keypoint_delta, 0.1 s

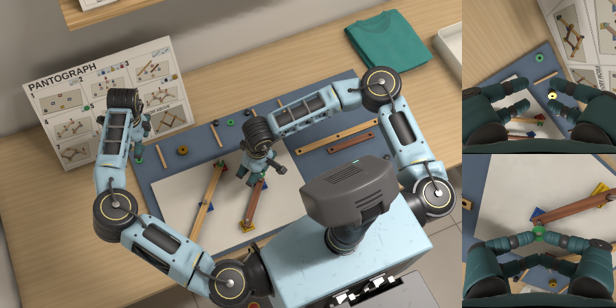R 57 1327 592, 1 100 0, -60 0 -80, 10, tips 19 -13 109, 19 13 109, -19 6 107, -19 -5 107. L -272 1285 661, 0 100 0, 13 0 99, 25, tips 19 21 109, 19 -21 109, -19 -20 109, -19 20 109. Base. Camera 2242, -1 90 44, 100 1 0

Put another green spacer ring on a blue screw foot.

R500502499493501493504501508t500507496i500490493m500494496r500506496 L501500500500500505498500496t500501500i500500500m500500500r500500500 B500500500
